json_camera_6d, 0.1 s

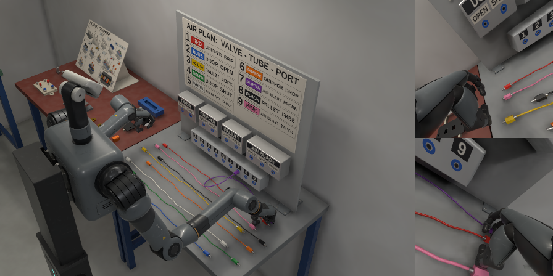R 231 347 1916, 1 76 65, 88 -31 35, 14, tips 17 25 108, 26 67 109, 6 44 75, -13 40 66. L -301 -42 2211, 1 78 63, -65 49 -58, 9, tips 17 -29 108, 25 -64 109, 6 -44 75, -13 -40 67. Base. Camera 1485, 0 -77 -63
{"right": {"position": [0.231, 0.347, 1.916], "rotation": [-0.467, -0.571, 0.675, 0.884, -0.306, 0.352], "gripper": 0.014, "thumb": [0.017, 0.025, 0.108], "index": [0.026, 0.067, 0.109], "middle": [0.006, 0.044, 0.075], "ring": [-0.013, 0.040, 0.066]}, "left": {"position": [-0.301, -0.042, 2.211], "rotation": [0.760, 0.403, -0.509, -0.649, 0.486, -0.585], "gripper": 0.009, "thumb": [0.017, -0.029, 0.108], "index": [0.025, -0.064, 0.109], "middle": [0.006, -0.044, 0.075], "ring": [-0.013, -0.040, 0.067]}, "base": [0.000, 0.000, 0.000]}

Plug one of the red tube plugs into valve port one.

{"right": {"position": [0.232, 0.348, 1.915], "rotation": [-0.467, -0.571, 0.675, 0.884, -0.306, 0.353], "gripper": 0.016, "thumb": [0.017, 0.025, 0.108], "index": [0.026, 0.068, 0.110], "middle": [0.006, 0.044, 0.075], "ring": [-0.013, 0.040, 0.067]}, "left": {"position": [-0.301, -0.042, 2.211], "rotation": [0.762, 0.401, -0.508, -0.648, 0.489, -0.584], "gripper": 0.009, "thumb": [0.017, -0.028, 0.107], "index": [0.026, -0.064, 0.109], "middle": [0.006, -0.044, 0.074], "ring": [-0.013, -0.040, 0.066]}, "base": [0.000, 0.000, 0.000]}
